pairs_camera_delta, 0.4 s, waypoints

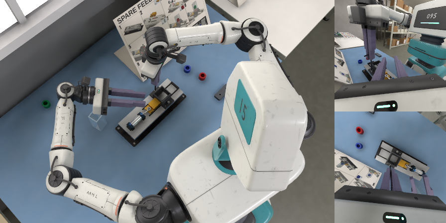R -44 -114 1180, -5 38 92, -42 83 -36, 4. L -91 -43 1130, 98 8 20, 6 80 -60, 30. Base. Camera 1197, 4 -38 -92

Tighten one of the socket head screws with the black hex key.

R: position x=+1 y=+1 z=+4 grip=-4 | L: position x=+0 y=+0 z=+0 | base forward=+0 left=+0 turn_left=+0.0
